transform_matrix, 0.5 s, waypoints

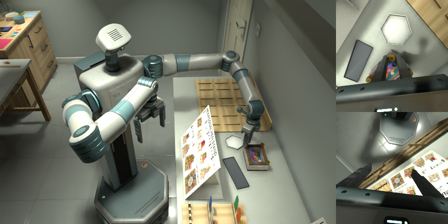R 359 -45 337, 0 0 -100, 0 100 0, 128. L 618 421 82, 0 0 -100, -9 100 0, 29. Base. Camera 1036 -586 1227, -54 52 -67, 71 71 -3
right matrix: -1.000 0.000 -0.002 0.359 0.000 1.000 -0.002 -0.045 0.002 -0.002 -1.000 0.337; gripper: 0.128
left matrix: -0.996 -0.091 0.003 0.618 -0.091 0.996 0.001 0.421 -0.003 0.000 -1.000 0.082; gripper: 0.029
base: 0.000 0.000 0.000

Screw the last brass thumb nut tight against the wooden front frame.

right matrix: -1.000 0.000 -0.002 0.359 0.000 1.000 -0.001 -0.045 0.002 -0.001 -1.000 0.337
left matrix: -0.189 -0.982 -0.002 0.619 -0.982 0.189 0.000 0.421 0.000 0.002 -1.000 0.082
